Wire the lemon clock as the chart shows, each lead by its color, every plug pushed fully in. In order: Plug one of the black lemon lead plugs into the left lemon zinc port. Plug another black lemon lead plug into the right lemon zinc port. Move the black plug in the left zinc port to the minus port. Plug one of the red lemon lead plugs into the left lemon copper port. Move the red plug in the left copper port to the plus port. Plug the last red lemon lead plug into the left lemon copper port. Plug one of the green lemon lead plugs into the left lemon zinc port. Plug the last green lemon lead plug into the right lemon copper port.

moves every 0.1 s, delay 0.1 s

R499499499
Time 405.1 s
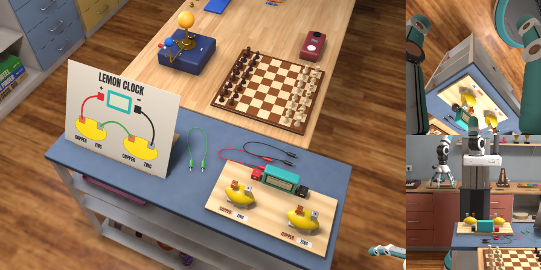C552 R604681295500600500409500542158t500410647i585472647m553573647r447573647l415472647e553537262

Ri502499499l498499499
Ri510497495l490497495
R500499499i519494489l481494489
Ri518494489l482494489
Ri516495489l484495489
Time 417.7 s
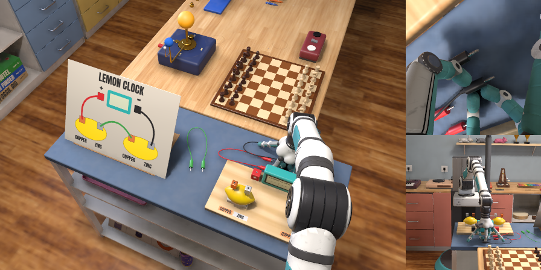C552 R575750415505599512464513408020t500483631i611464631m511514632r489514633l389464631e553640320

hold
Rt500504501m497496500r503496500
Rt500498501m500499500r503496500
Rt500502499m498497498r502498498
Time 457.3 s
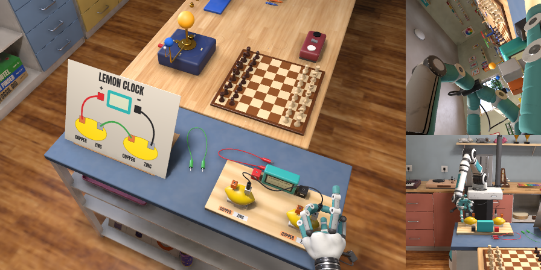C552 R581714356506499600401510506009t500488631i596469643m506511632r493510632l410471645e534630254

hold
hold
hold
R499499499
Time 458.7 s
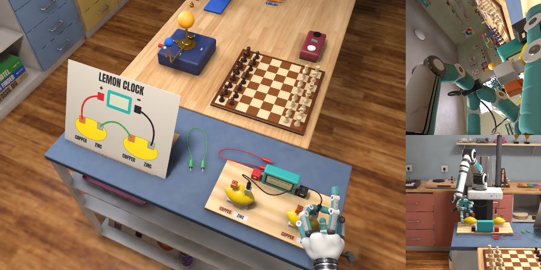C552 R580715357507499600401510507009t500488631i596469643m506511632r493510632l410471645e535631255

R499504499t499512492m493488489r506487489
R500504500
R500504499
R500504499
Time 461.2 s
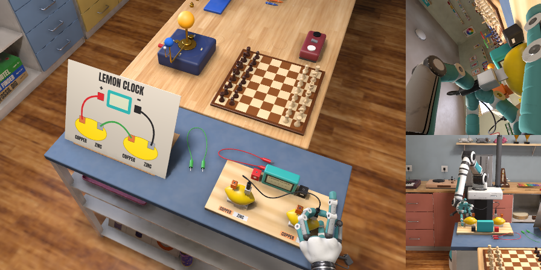C552 R580720356507498600401509507008t500488632i596469643m504511631r492509632l410471645e537635257

R499514499
hold
hold
R499511499
R499504499t500511491m499491492r510491491l501500500
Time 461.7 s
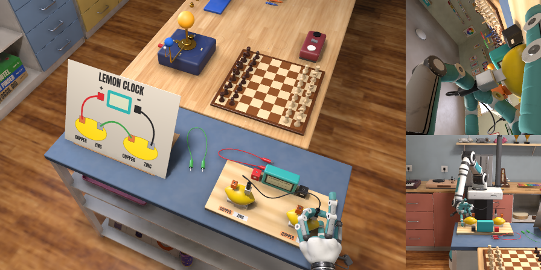C552 R581720356507498600401510507009t500488632i595469643m502511632r490509633l410471645e537636258

R499498499500500500500t500508494m499494495r507494494
R499497499t500503498m500498498r502498498l499500500
Rt500499500m499500500r499500500l499500500
Rm499500500r498500500
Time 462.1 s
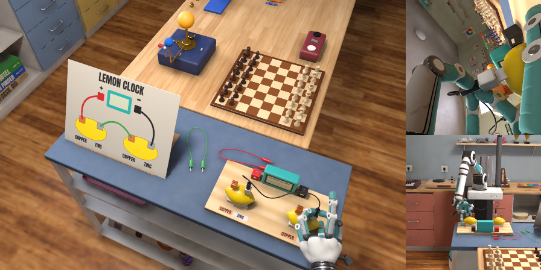C552 R580720356507498600401509507009t500488632i595469643m503511632r491510632l411471645e537635257

R500497499
R500494498
R499492496t500499499m501501499r499501499
R499490492t500495500i502499499m503504500r497504500l497499499
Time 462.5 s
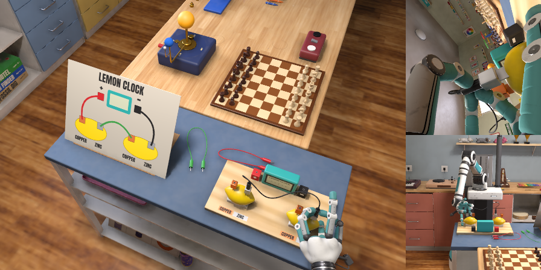C552 R580719356507498600401510507012t500486632i595469643m503512633r489511633l410471645e537634256

R499489487t500497500i506498496m503502500r500501500l492497495
R499488481t500495500i508497494m505503500r499504500l488496493
R499487477t500495501m507504500r499505500l488496492
R498488479t500496501i511496491r499505500l488496491
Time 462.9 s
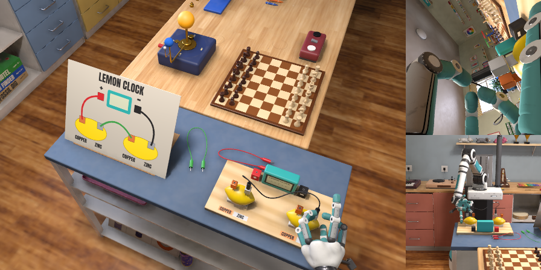C552 R580714350507498600401510507020t500481632i599468640m507515632r488514633l401468640e534628251

R495489484498501502500i512496490m505502501l489496491
R484489488493504506500
R472489490488507511500i505498495l494498495
R463490493484511516500i503499498
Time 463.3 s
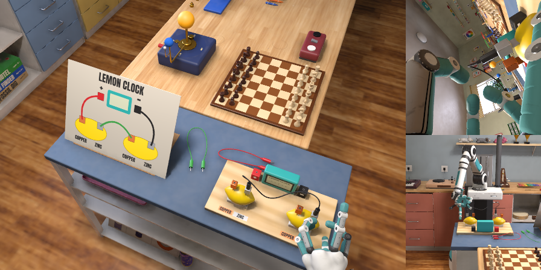C552 R577710344510503599401506509028t500478633i606465635m512518633r487518633l390464632e529622246

R459491496481513519500
R458492497480516522500i504499497
R460492497481518524500i505499495
R461493497482519526500
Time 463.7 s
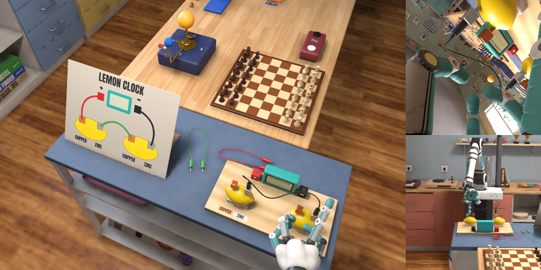C552 R561708342523532592406483530028t500478633i609464633m513517633r487518633l387464629e506608234

R463493498483520527500i503499497
R467493499484521526500
R469494499485522524500
R469495499484523522500
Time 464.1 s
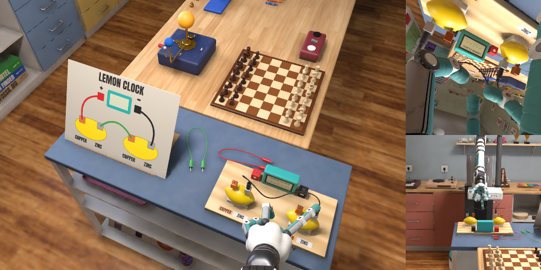C552 R545705341529562572431461561028t500478633i610464632m513517633r487518633l387464629e493604223

R467496500483525522500i503499497
R468495500483526522500i503499497
R468495500482526521500
R469495500481524520500
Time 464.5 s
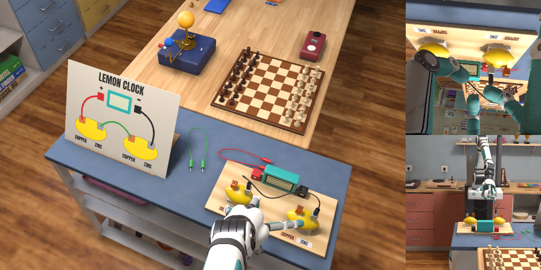C552 R531704340526585545473462588028t500478633i611464631m513517633r487518633l387464629e491604224

R470495500482522519500
R472496500483518516500
R474497500485514513500
R478498499488510510500
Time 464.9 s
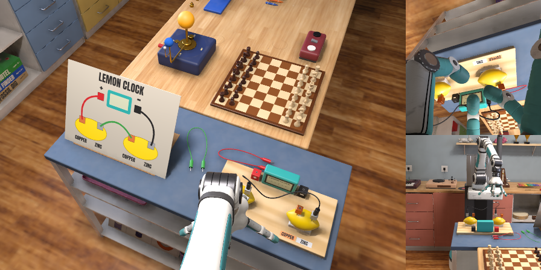C552 R515702340509599511515487598028t500478633i612464630m513517633r487518633l387464629e492608239

R483498499491506507500
R490498499494503505500
hold
hold
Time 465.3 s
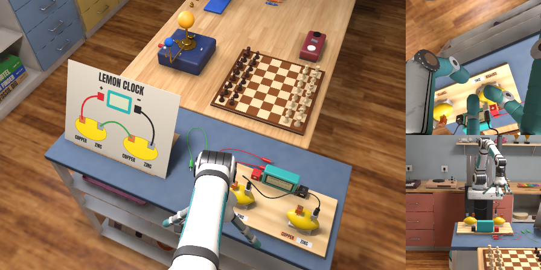C552 R508701339500600499524501597028t500478633i612464630m513517633r487518633l387464629e493609243

hold
hold
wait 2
R501500499
hold
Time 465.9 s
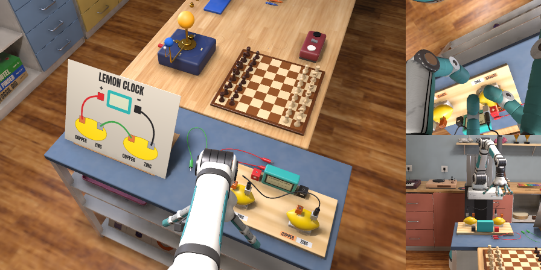C552 R508701340500600499524501597028t500478633i612464630m513517633r487518633l387464629e493609243

hold
hold
B503499500
B511498500
B522495500
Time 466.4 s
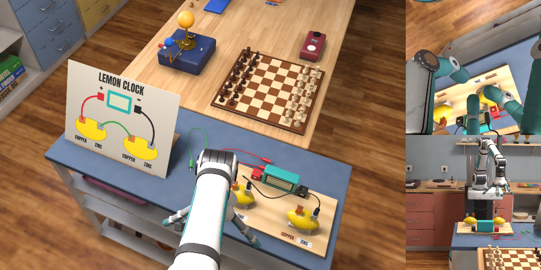C552 R508701340500600499524501597028t500478633i612464630m513517633r487518633l387464629e493609244

B532493500
B541491500
B546490500
B549490500
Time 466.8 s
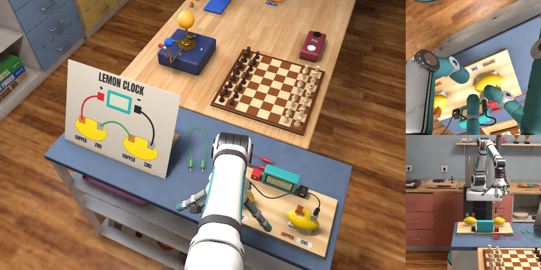C552 R518701352500600500524501597028t500478633i612464630m513517633r487518633l387464629e501609254

B548490499
B545490499
B540491500
B533493500
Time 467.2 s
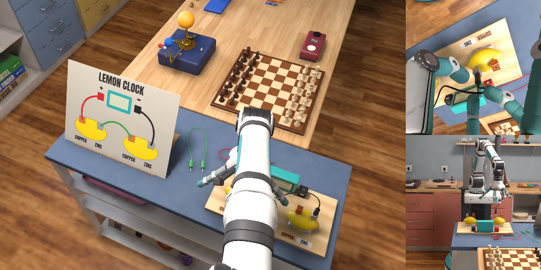C552 R530702369500600499524501597028t500478633i612464630m513517633r487518633l387464629e513609271

B523495500
B512497500
hold
hold
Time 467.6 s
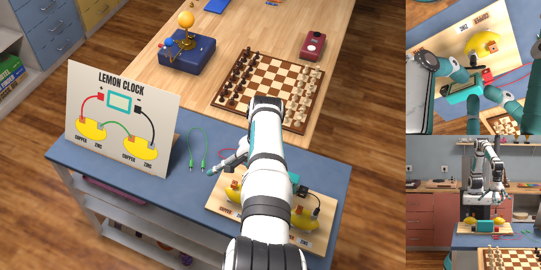C552 R535702376500600499524501597028t500478633i612464630m513517633r487518633l387464629e520609279

hold
hold
hold
hold
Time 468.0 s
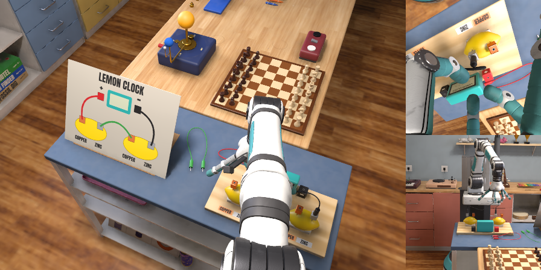C552 R535702375500600499524501597028t500478633i612464630m513517633r487518633l387464629e520609279

hold
R500506498
R500513498
R500521498
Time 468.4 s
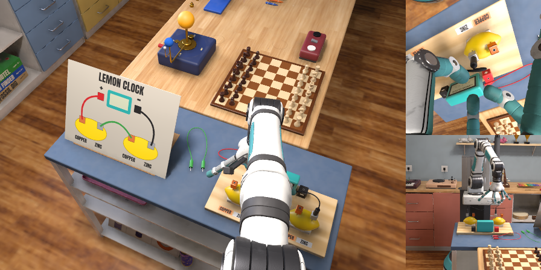C552 R535704375500600499524501597028t500478633i612464630m513517633r487518633l387464629e520610280

R500526498501500500500
R500527498
R500525498
R501519499
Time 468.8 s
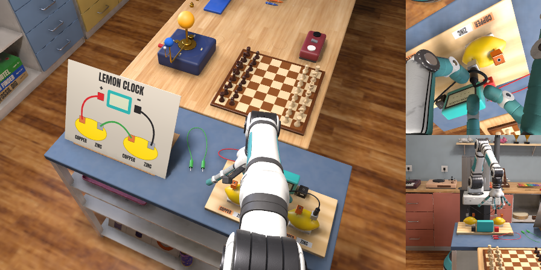C552 R535715375500600500524500597028t500478633i612464630m513517633r487518633l387464629e520611282

R501513498
hold
R500501499
hold
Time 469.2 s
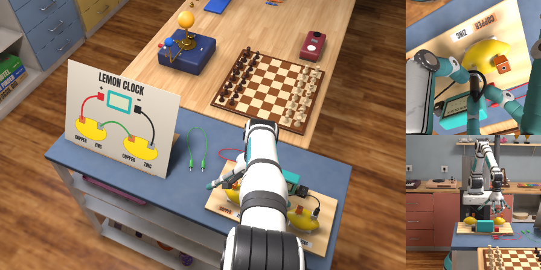C552 R535720375500600500524500597028t500478633i612464630m513517633r487518633l387464629e521612285

Rt500504500i501500499m498497500r502497500
R501498499t500505500m497496500r503496500
Rt500505500m497496500r503496500
Rt500505500m497496500r503496500
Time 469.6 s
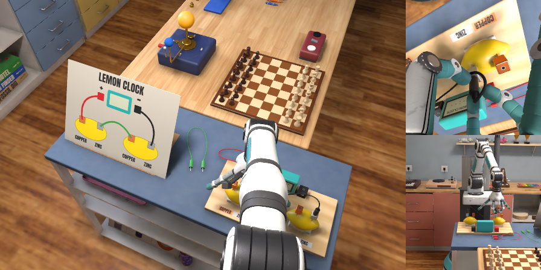C552 R535720375500600500524500597021t500482633i611464631m511515633r489515633l387464629e521612285

Rt500505500m497496500r503496500
Rt500505500m497496500r503496500
Rt500505500m497496500r504496500
Rt500501500m500500499r504496500
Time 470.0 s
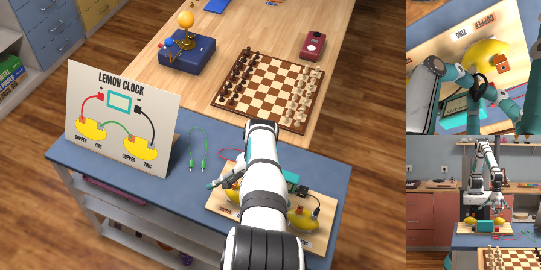C552 R535719375500600500524500597010t500488633i610464632m508511634r492511634l387464629e521612285

Rt500503497m497497497r502497497
Rt500510493i499500500m494492493r505493493l504501504
Rt500513490i496501503m492489491r507491490l506502505
Rt500512491i494502505r507491492l506502505
Ri495502504l506502505
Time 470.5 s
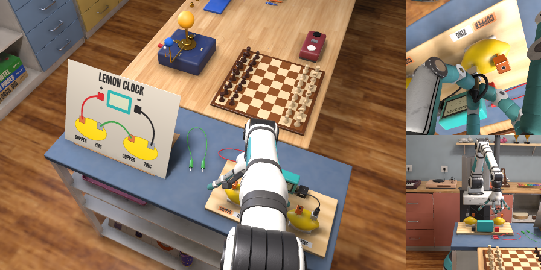C552 R535720375500600500524500597008t500489632i607465634m508510633r493510633l390464632e521612285

Ri497501502l506502505
Rl506502505
Rl506502504
Ri502499499l505502504
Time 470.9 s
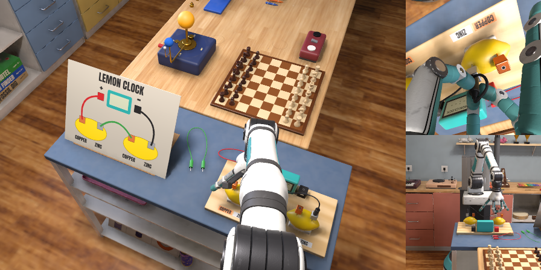C552 R535720375500600500524500597008t500489632i598468641m508510633r493510633l397467638e521612285

hold
Rl504501502
Rl500499500
R500498499
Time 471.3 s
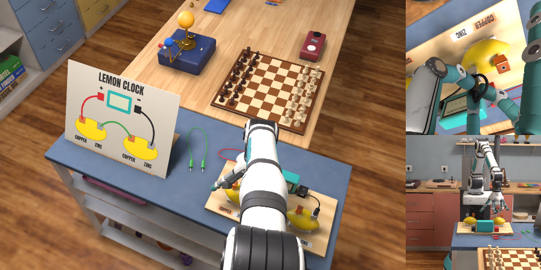C552 R535720375500600500524500597008t500489632i599468640m508510633r493509633l402468641e521612285

hold
hold
R500496499
R500493499
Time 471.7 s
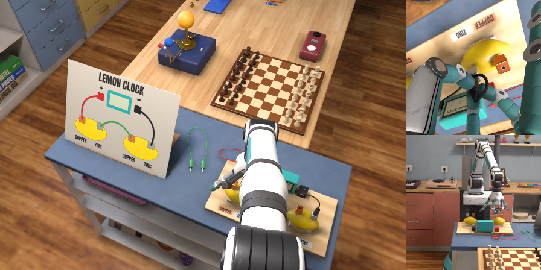C552 R535720375500600500524500597008t500489633i600467640m508510633r493509633l401467641e521612285

R500490499i499500501r507491491
R501486498t500513489m492488490r508490490
R502479499t500515487i499500500m491487488r509489488
R506477500500501500500t500514488m491488489r508489489
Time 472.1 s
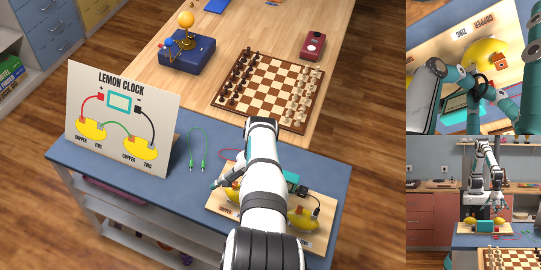C552 R535716375500600500524500597008t500489633i599467640m508510633r493509633l401467640e520611283

R520480502500502500500t500511491i501500499m493490491r507491492l500501500
R535485505500503500500
R548491507500504500500
R556496509500506500500l501500500
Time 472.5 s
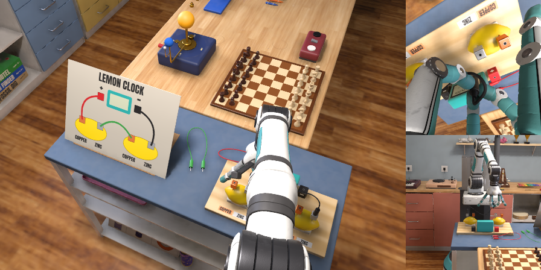C552 R543708376500600500526500596008t500489633i595469643m508510633r493509633l401468641e522611282

R561502509500507500500
R560509509500506499500t500513490m492489490r507490491l503501501
R551521508500506499500t500514488m491488489r508489489l504501502
R539531506500505499500t500515487m490487488r509488488l505502503
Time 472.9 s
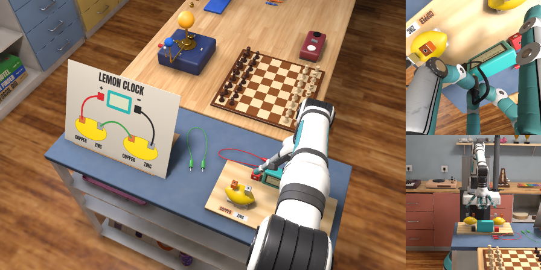C552 R568709380499600500535500594008t500489633i595469643m508510633r493509633l403468641e532616290

R526535504501504499500l506502503
R515533502
R506526500
R502517499500500500500t500514488m491488489r508489489l502501501
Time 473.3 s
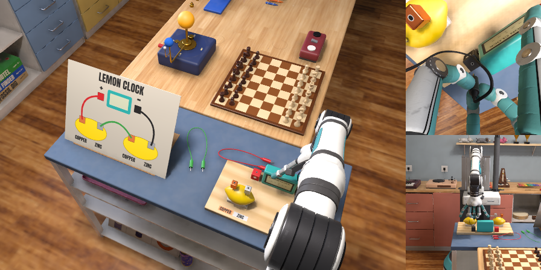C552 R581723383500600500540500592008t500489633i595469643m507510633r493509633l409471644e539623297

R500508498t500511491m493490491r507491492
R500502499
hold
R500499499
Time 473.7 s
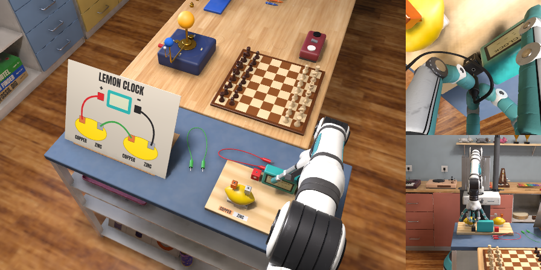C552 R581728383500600500540500591008t500489633i595469643m507510633r493509633l411471645e540625299

hold
R500501498
R500504498
R501505499500501500500
R501505499
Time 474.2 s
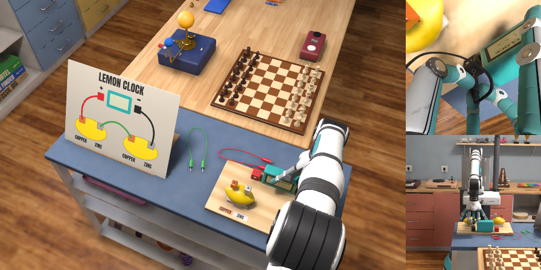C552 R581730382500600500541500591008t500489633i595469643m507510633r493509633l411471645e540625299

R500505499
R500505498
R500504499
R500504499
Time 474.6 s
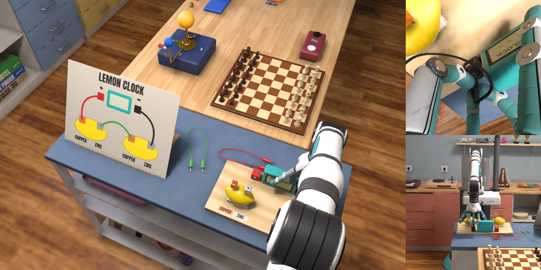C552 R581732382500600500541500591008t500489633i595469643m507510633r493509633l411471645e540626299

R500505499
R500506499t500512490m493489491r508491491
R500507499t500514489m492488490r508490490
R500507499t500515487m491487488r509489488
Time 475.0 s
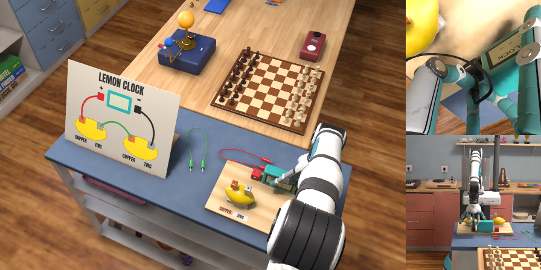C552 R581734382500600500541500591008t500489633i595469643m507510633r493509633l411471645e541626300

R500508498
R501510499
R501511499500500500500
R500511499
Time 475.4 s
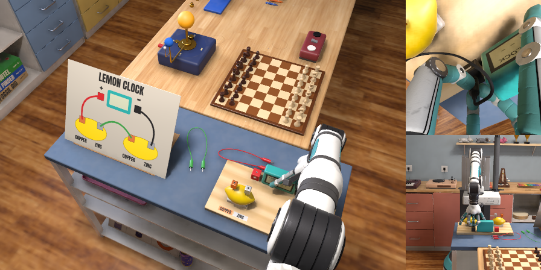C552 R581735382500600500541500591008t500489632i595468643m507510633r493509632l411471645e541627301

R500510499
R500512499
R500513499
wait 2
R500506499t500514490m491488490r509489491
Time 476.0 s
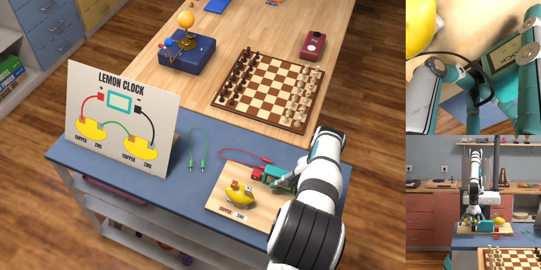C552 R581736382500600501541499591008t500489631i595468643m507510632r492509631l411471645e541627301

R500500499500500500500t500510493i505499497m494491493r506492494
R500499499t500503498i501500499m498497498r502497498
Rt500500499i499500500m500499500r500500499
R501499499i498500501m500500499
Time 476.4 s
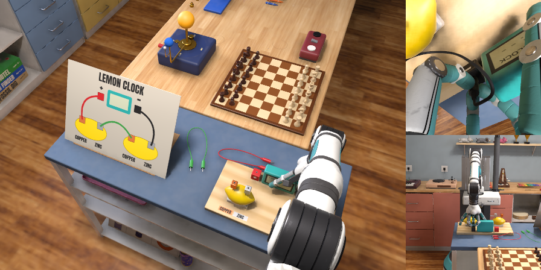C552 R581735383500600501541499591009t500488632i595468643m508510632r492509632l411471645e541626300

R501498498m500500499r501500499
R501496498t500501499i501500500r500500499
R501492498t500498500i503499498m500501500r499501500l496499498
R501486499t500494500i504499498m503504500r497505500l494498497
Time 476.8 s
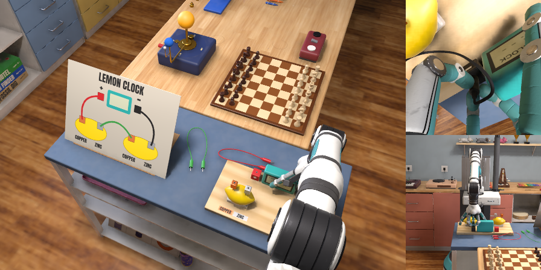C552 R581735382500600501541499591011t500487632i596468643m509512633r492510632l411471645e541626300

R500481499t500497500i507498495m501501499r499502500l490496494
R500477499t500496500m503503499r498504500l490497494
R500473499i508498494m501502500l488496492
R500467499t500495501i508498494m503504501r497504501l488496491
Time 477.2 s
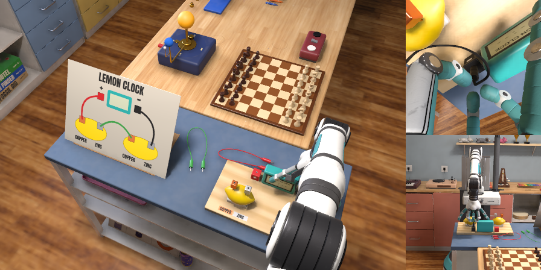C552 R581726382500600501541499591019t500483632i602466638m511514632r490514632l401468640e540624298

R500464498i508498494l490497493
R500461499i507498494r498503501l493497494
R501462499i505499496l496498496
R501467499l498499498
